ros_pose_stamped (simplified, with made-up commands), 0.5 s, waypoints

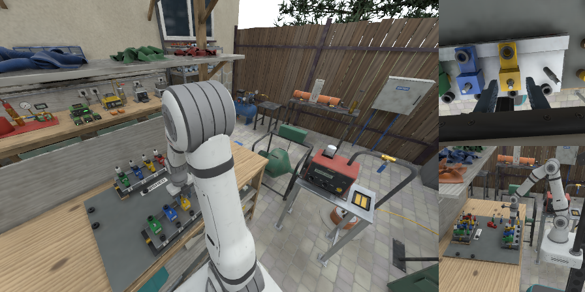R 429 -20 123, -1 0 -100, 16 -99 0, 44. Base. Camera -7 98 728, 65 -49 -58, -60 -80 0
pose: {position: {x: 0.4290, y: -0.0200, z: 0.1230}, orientation: {x: 0.997, y: 0.080, z: -0.003, w: 0.002}}
gripper: {position: 0.0443}
base: {forward: 0.0000, left: 0.0000, turn_left: 0.000}

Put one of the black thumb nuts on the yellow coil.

pose: {position: {x: 0.6154, y: -0.0863, z: 0.1226}, orientation: {x: 0.998, y: 0.022, z: 0.053, w: 0.004}}
base: {forward: 0.0002, left: 0.0000, turn_left: 0.000}
